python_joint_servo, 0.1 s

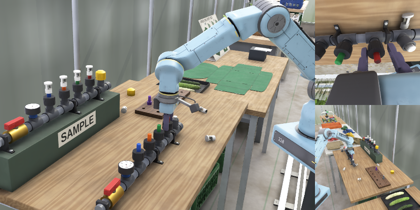R joints -3 47 -15 81 -4 64 4, 659 -59 85, 0 0 -100, -60 -80 0, 42. Torso joints 513. Base. Camera 1078 882 571, -35 -86 -37, -93 36 5
arm.servo_j([-0.052, 0.815, -0.260, 1.407, -0.065, 1.110, 0.078])
arm.gripper.move(0.042)
torso.move(0.513)
base.move(0.000, 0.000, 0.000)

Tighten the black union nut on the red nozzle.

arm.servo_j([0.018, 0.786, -0.130, 1.443, -0.169, 1.075, -0.297])
arm.gripper.move(0.043)
